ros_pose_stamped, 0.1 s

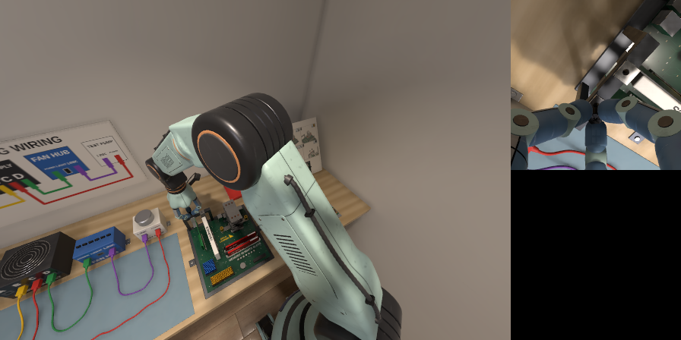R 471 229 120, 0 0 -100, -99 -14 0, 7, tips 0 -12 146, 10 5 146, -9 6 146. Base. Camera 43 172 697, 63 -33 -70, -47 -88 0
pose: {position: {x: 0.4713, y: 0.2286, z: 0.1195}, orientation: {x: 0.754, y: -0.657, z: -0.001, w: 0.001}}
gripper: {position: 0.0066}
thumb: {thumb_x: 0.0000, thumb_y: -0.0119, thumb_z: 0.1455}
index: {index_x: 0.0099, index_y: 0.0049, index_z: 0.1455}
middle: {middle_x: -0.0094, middle_y: 0.0055, middle_z: 0.1457}
base: {forward: 0.0000, left: 0.0000, turn_left: 0.000}

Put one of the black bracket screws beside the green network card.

pose: {position: {x: 0.4706, y: 0.2287, z: 0.1140}, orientation: {x: 0.754, y: -0.657, z: -0.001, w: 0.001}}
gripper: {position: 0.0000}
thumb: {thumb_x: 0.0000, thumb_y: -0.0013, thumb_z: 0.1401}
index: {index_x: -0.0035, index_y: -0.0037, index_z: 0.1374}
middle: {middle_x: 0.0045, middle_y: -0.0029, middle_z: 0.1369}
base: {forward: 0.0001, left: 0.0001, turn_left: 0.000}
